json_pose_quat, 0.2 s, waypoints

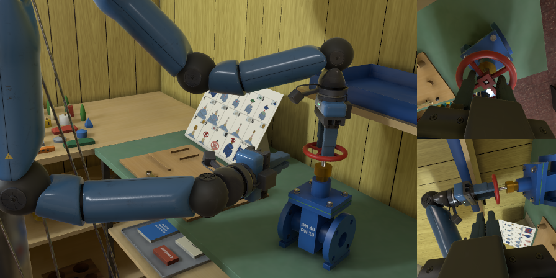R 521 -16 1091, 68 73 0, 0 0 -100, 7. L 646 118 1066, 0 0 -100, 3 -100 0, 38. Base. Camera 373 -938 1497, 0 93 -37, 100 1 2
{"right": {"position": [0.521, -0.016, 1.091], "rotation": [0.658, -0.658, 0.257, -0.260], "gripper": 0.007}, "left": {"position": [0.646, 0.118, 1.066], "rotation": [0.002, 1.000, 0.014, 0.002], "gripper": 0.038}, "base": [0.000, 0.000, 0.000]}

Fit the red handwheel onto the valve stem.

{"right": {"gripper": 0.009}, "left": {"position": [0.645, 0.118, 1.062], "gripper": 0.034}}
